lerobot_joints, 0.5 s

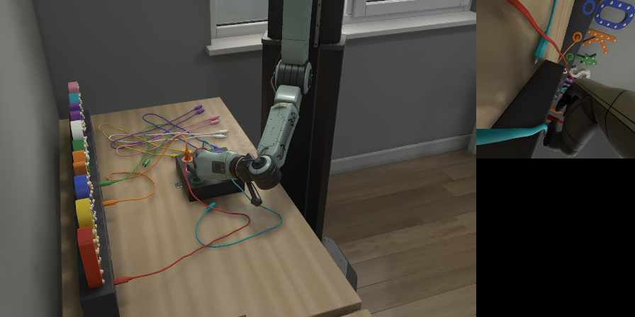R joints 2 -7 79 -69 -108 38, 244 -215 69, -86 -40 -33, 41 -91 5, 13, tips 24 33 129, 23 77 130, 8 52 90, -13 48 80. Torso joints 768. Base. Camera 1377 190 840, -81 -22 -53, -26 97 -1
{"j1.pos": 2.5, "j2.pos": -6.7, "j3.pos": 79.3, "j4.pos": -69.0, "j5.pos": -108.3, "j6.pos": 37.7, "grip.pos": 11, "thumb_x.pos": 23.9, "thumb_y.pos": 32.7, "thumb_z.pos": 128.7, "index_x.pos": 23.4, "index_y.pos": 77.2, "index_z.pos": 130.3, "middle_x.pos": 8.4, "middle_y.pos": 52.3, "middle_z.pos": 89.6, "ring_x.pos": -13.3, "ring_y.pos": 48.1, "ring_z.pos": 80.3, "t1.pos": 767.9, "forward.pos": 0.0, "left.pos": 0.0, "turn_left.pos": 0.0}

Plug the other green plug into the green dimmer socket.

{"j1.pos": 0.7, "j2.pos": -5.4, "j3.pos": 83.4, "j4.pos": -70.1, "j5.pos": -111.8, "j6.pos": 33.0, "grip.pos": 9, "thumb_x.pos": 21.9, "thumb_y.pos": 35.6, "thumb_z.pos": 129.0, "index_x.pos": 23.5, "index_y.pos": 77.2, "index_z.pos": 130.0, "middle_x.pos": 8.3, "middle_y.pos": 52.4, "middle_z.pos": 89.8, "ring_x.pos": -13.4, "ring_y.pos": 48.2, "ring_z.pos": 79.8, "t1.pos": 767.9, "forward.pos": 0.0, "left.pos": 0.0, "turn_left.pos": 0.0}
